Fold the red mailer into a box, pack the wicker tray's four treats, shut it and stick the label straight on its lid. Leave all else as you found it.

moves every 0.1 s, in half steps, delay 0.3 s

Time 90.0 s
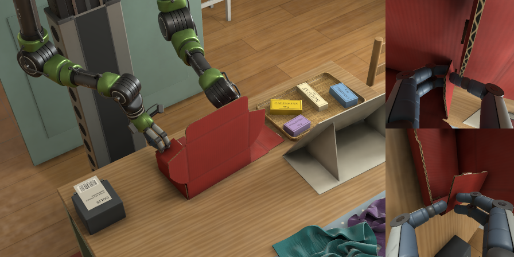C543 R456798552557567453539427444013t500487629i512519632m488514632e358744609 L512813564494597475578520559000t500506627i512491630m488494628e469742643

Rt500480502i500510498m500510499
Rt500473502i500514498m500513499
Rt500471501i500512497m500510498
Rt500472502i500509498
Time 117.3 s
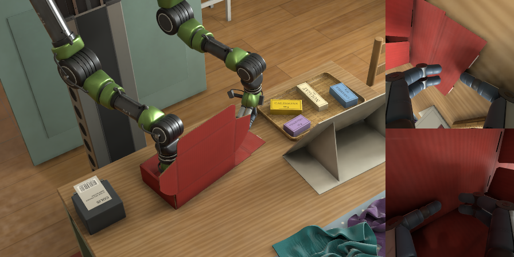C543 R478816535548585520565450557029t500477629i512523630m488522630e397738581 L522816589477584451538554575032t500527629i512478631m488477631e468745658

L492480492481500512500t500491499
R500522502 L490478489486506505500t500490498
Rt500487506 L488478489491514502500t500488497
Rt500487506 L485476486494526499500t500491497
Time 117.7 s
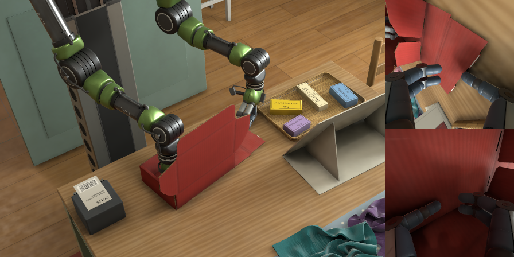C543 R478816535548586520565450557029t500476629i512523630m488522630e397738581 L521814589471575441534566567035t500529631i512478631m488477631e467745660

Rt500487507 L481472485495532497500
L478470482495538495500
Rt500488507 L474470479496538493500
L470472478498536493500t500498500
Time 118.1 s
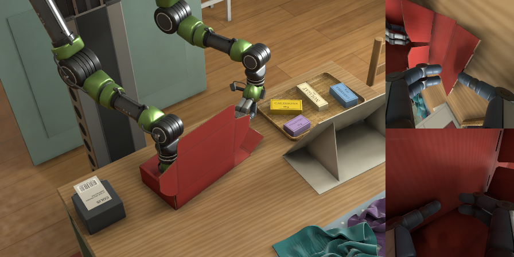C543 R478816535548585520565450557030t500476629i512523630m488522630e397738581 L520809589466571439537570561027t500522629i512478631m488477631e466745661

L469476476497532495500t500500501
L467480473497522497500t500501501
L468484472498512500500t500502501
L464488469t500503501
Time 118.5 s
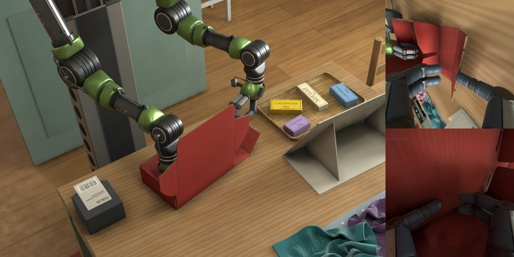C543 R477816535548585520565450557029t500477630i512523630m488522630e397738581 L516803587456572447554569548024t500519628i512478631m488477631e466745660

L470492472t500506502i500498500m500498500
L499502496t500506502
Rt500487506 L535516525t500507502i500497500m500497500
L564534549t500508501i500496500m500497500
